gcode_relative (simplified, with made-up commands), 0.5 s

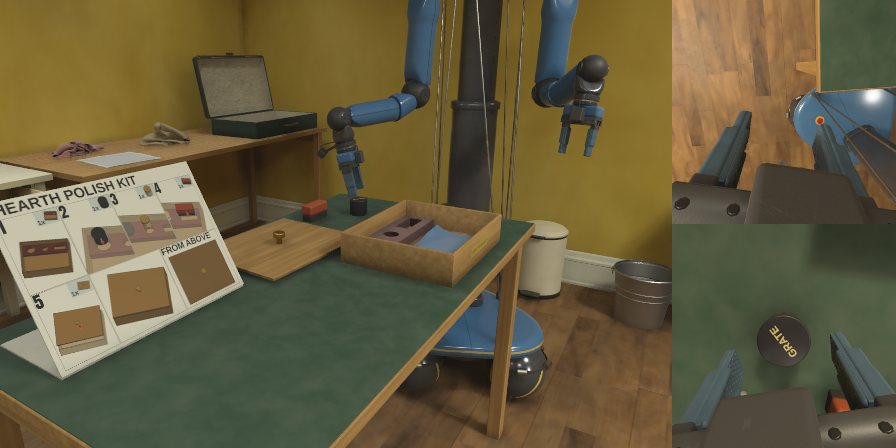R 305 -407 843, 4 24 -97, 99 -13 0, 84. L 385 215 988, 15 -13 -98, -64 -76 0, 60. Base. Camera 1916 -271 1245, -94 -12 -31, -12 99 -1

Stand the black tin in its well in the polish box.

T1 G91 G1 X0.2 Y8.2 Z-31.4
